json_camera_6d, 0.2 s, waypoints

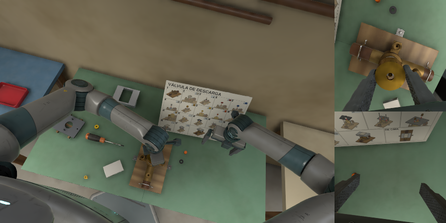R 237 169 939, -10 44 89, 93 37 -8, 128. L -64 205 905, -10 44 89, 25 88 -41, 57. Base. Camera 1037, 10 -44 -89
{"right": {"position": [0.237, 0.169, 0.939], "rotation": [0.364, -0.816, 0.449, 0.926, 0.369, -0.080], "gripper": 0.128}, "left": {"position": [-0.064, 0.205, 0.905], "rotation": [0.963, -0.184, 0.197, 0.251, 0.878, -0.407], "gripper": 0.057}, "base": [0.000, 0.000, 0.000]}

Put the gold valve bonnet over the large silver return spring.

{"right": {"position": [0.237, 0.168, 0.940], "rotation": [0.364, -0.817, 0.448, 0.926, 0.368, -0.081], "gripper": 0.128}, "left": {"position": [-0.064, 0.206, 0.906], "rotation": [0.963, -0.182, 0.198, 0.250, 0.878, -0.407], "gripper": 0.047}, "base": [0.000, 0.000, 0.000]}
